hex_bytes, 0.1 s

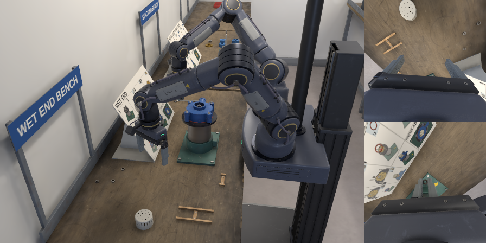R -31 712 1385, 0 100 0, 84 0 54, 12. L -124 706 945, 0 100 0, -73 0 68, 110. Base. Camera 888, -2 52 85, 100 3 0

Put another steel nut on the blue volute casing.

74A7897428007F3604EA9800800800800800800000800800800
